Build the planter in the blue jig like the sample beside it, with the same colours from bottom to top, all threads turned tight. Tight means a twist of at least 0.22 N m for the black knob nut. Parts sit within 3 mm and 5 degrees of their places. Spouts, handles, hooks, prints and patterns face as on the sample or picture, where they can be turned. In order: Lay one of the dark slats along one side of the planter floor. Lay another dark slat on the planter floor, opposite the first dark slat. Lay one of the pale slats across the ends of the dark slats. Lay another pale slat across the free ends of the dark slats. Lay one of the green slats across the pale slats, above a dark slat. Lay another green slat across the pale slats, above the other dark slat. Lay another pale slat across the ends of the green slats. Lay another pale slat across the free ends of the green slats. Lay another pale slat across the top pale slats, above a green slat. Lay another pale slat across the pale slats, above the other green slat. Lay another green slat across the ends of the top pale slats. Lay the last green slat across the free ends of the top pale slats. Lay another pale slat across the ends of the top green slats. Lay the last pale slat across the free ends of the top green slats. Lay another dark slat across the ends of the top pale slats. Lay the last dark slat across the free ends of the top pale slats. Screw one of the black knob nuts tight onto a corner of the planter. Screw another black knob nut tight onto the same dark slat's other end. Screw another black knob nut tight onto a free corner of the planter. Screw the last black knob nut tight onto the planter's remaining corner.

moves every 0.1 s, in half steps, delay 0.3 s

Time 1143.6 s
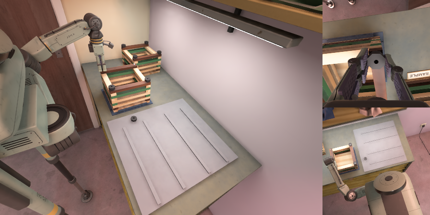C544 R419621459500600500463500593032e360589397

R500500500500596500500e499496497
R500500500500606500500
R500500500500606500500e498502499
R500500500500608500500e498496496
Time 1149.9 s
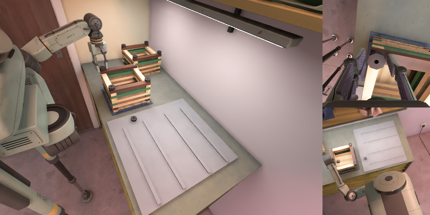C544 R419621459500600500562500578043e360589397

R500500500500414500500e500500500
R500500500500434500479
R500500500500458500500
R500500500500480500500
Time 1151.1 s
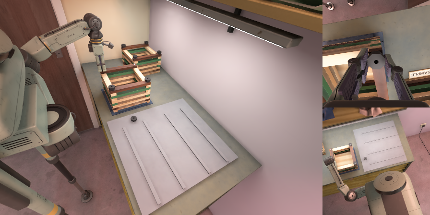C544 R419621459500600500476500597032e360590398

R500500500500608500500e500502500
R500500500500606500500e498498496
R500500500500608500500e499498497
R500500500500608500500e499506502
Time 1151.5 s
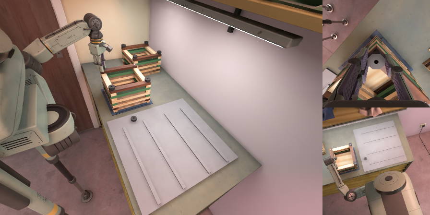C544 R419621460500600500544500590032e360592399

R500500500500608500500e498500499
R500500500500604500500e498498499
R498500499500606500500e499504502
R498500499500606500500e499498497
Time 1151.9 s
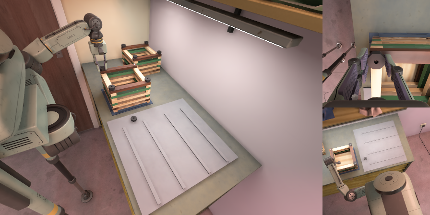C544 R419621460500600500595500531032e360592399

R498500499500606500500e500502500
R498500499500606500500e500500500
R498500499500606500500e498498499
R498500499500608500500e501502503
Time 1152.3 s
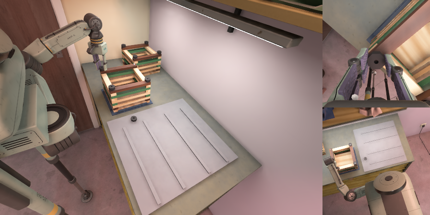C544 R419621460500600500589500455032e360592399

R498500499500606500500e499496497
R498500499500604500500e500498500
R498500499500606500500e501504503
R498500499500606500500e501494498
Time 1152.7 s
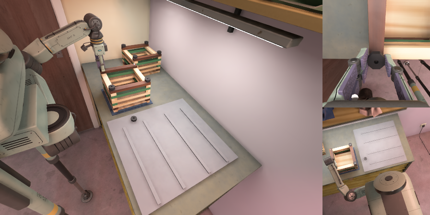C544 R419621460500600500530500405032e360592398

R497500501500606500500
R497500501500606500500e500500500
R497500501500606500500e499494497
R497500501500606500500e501504503
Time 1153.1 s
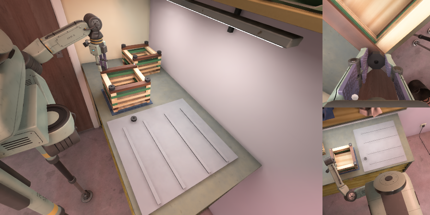C544 R419621459500600500454500411032e360592399

R499500502500604500500e499496497
R499500502500606500500e501496498
R499500502500602500500
R499500502500586500500e501518510
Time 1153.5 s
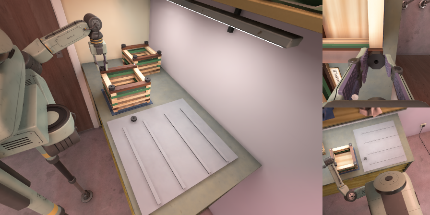C544 R419621459500600500405500470032e360592398

R499500502500566500511
R499500502500538500500
R500500500500518500500
hold
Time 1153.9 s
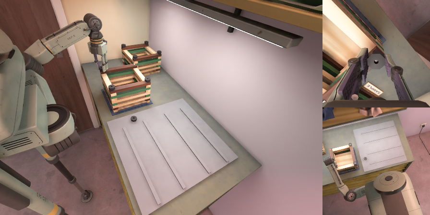C544 R419621459500600500407500538032e360595400

R503500499500502500500
hold
R500500500
R500500500500496500500
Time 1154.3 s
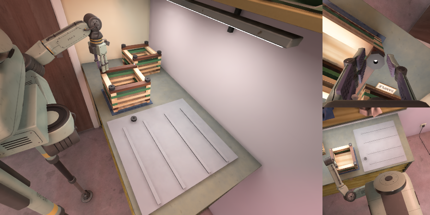C544 R419621459500600500413500549043e360595400

R500500500500476500500e499490494
R500500500500450500500
R498500499500422500500e498480489
R500500500500404500500
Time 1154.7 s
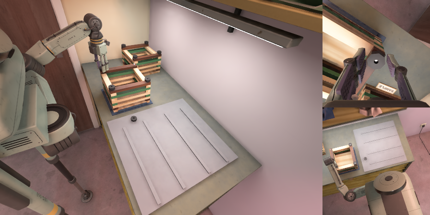C544 R419621459500600500412500547043e360595400

R500500500500394500500e500474486
R500500500500392500500
R500500500500392500500e499494497
R500500500500394500500
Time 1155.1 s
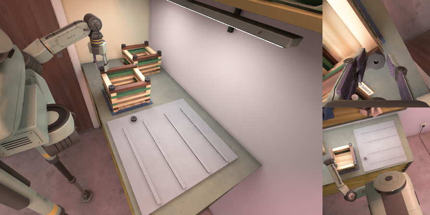C544 R419621459500600500401500489043e360590398

R500502500500394500500e500500500
R500500500500392500500e500502500
R500500500500392500500e501504503
R500500500500390500500e501504503
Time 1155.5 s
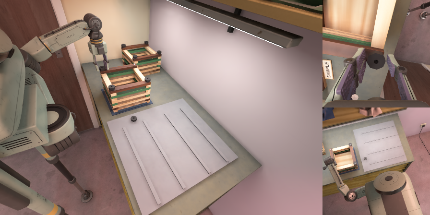C544 R419621459500600500438500422043e360589397

R500500500500392500500
R500500500500394500500e501496498
R500498500500392500500e502500501
R500500500500394500500e499508504
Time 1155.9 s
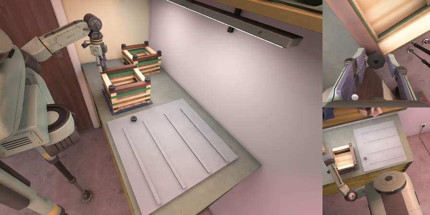C544 R419621459500600500512500401043e360589397

R500500500500392500500
R500500500500390500500e500500500
R500500500500394500500
R500500500500394500500e500500500
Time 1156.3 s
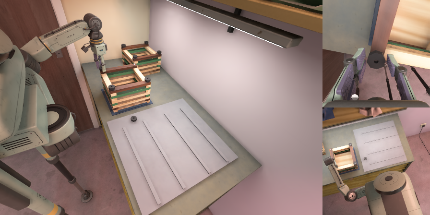C544 R419621459500600500580500439043e360589397

R500500500500394500500e501502503
R500500500500392500500e499508504
R500500500500394500500
R500500500500396500500e501496498
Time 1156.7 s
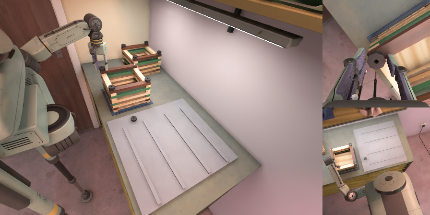C544 R419621459500600500599500515043e360589397

R500500500500414500500e499504502
R500500500500436500479
R500500500500460500500
R500500500500480500500
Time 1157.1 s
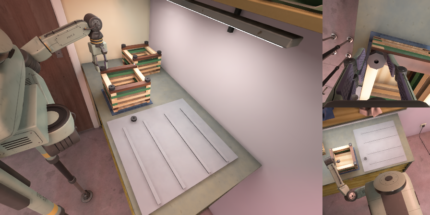C544 R419621459500600500561500579043e360590398

hold
hold
R500500500500524500500
R500500500500552500500
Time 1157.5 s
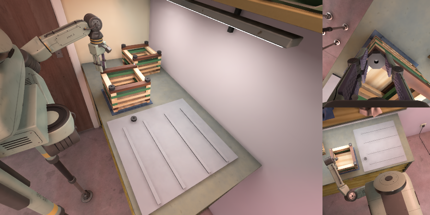C544 R419621459500600500539500592033e360589397

R500500500500578500500e501520510
R500500500500594500500e499506502
R500500500500602500500e499498497
R500500500500606500500e499506502
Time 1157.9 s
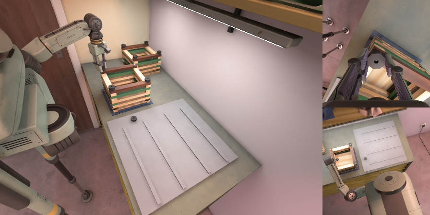C544 R419621459500600500561500579032e360592399

R500500500500606500500e499498497
R500500500500606500500e498496496
R500500500500604500500e499504502
R500500500500608500500e500498500
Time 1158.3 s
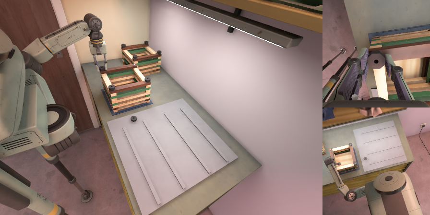C544 R419621459500600500599500515032e360592399

R500500500500606500500e500502500
R500500500500606500500e500500500
R500500500500606500500e502498501
R500500500500606500500e501504503
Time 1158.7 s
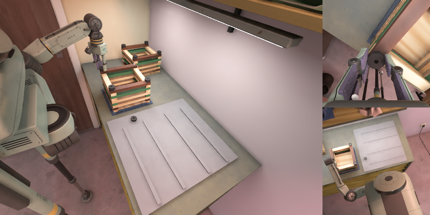C544 R419621459500600500581500441032e360592399

R500500500500606500500e501496498
R500500500500608500500e500498500
R500500500500608500500e501504503
R500500500500608500500e501496498
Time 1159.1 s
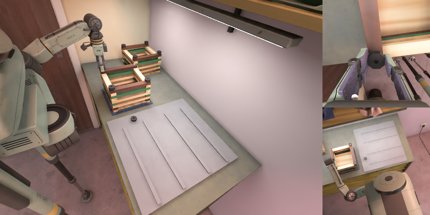C544 R419621459500600500516500401032e360592398

R500500500500598500500e502500501
R500500500500590500500e499508504
R500500500499586502500e501494498
R500500500499582502500e503494499
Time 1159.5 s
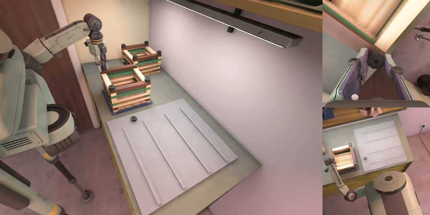C544 R419621459500600500443500418032e360592398

R500500500499578502500
R500500500500572500500e501510506
R500500500500564500500e501488496
R500500500500554500500e500484493
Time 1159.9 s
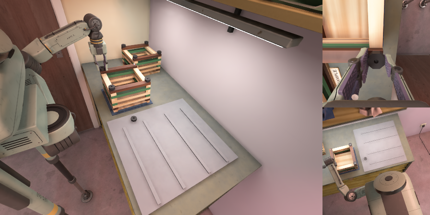C544 R419621460500600500406500466032e360593399

R500500500500534500500
hold
hold
R500500500500504500513
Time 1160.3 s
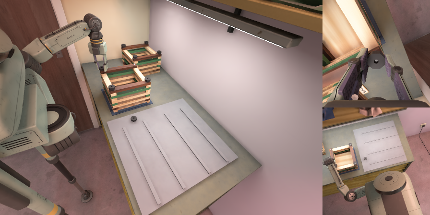C544 R419621460500600500400500505032e360591398

hold
hold
hold
hold
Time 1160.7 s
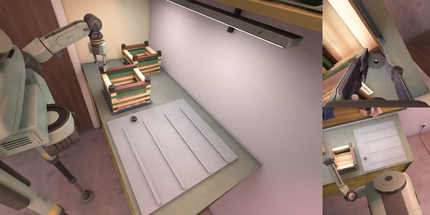C544 R419621460500600500400500508036e360591398

R500490500
R501478498
R509464489500494500500
R518458476500484500500e512486503
